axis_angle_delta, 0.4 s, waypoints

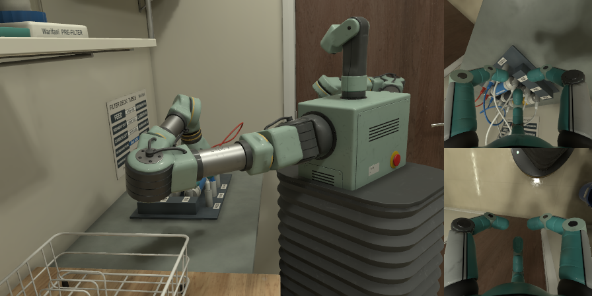R 274 -311 141, -24 -5 -97, 93 25 -25, 33, tips 0 -24 133, 21 13 133, -21 12 132. L 332 304 166, 21 -28 -94, -41 85 -34, 33, tips 0 25 133, 21 -12 132, -21 -12 133. Base. Camera -537 898 552, 76 -59 -27, -63 -77 -6

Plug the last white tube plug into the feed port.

right position: 0.0 0.0 0.0; gripper: 3.3; thumb: 0.0 0.0 0.0; index: 0.1 0.0 -0.1; middle: -0.1 0.0 0.0
left position: -1.8 1.3 0.0; rotation: 0.76 0.65 0.00 3.8; gripper: 3.3; thumb: 0.0 0.1 0.0; index: 0.0 0.0 0.0; middle: 0.0 0.0 0.0
base: 0.0 0.0 0.0
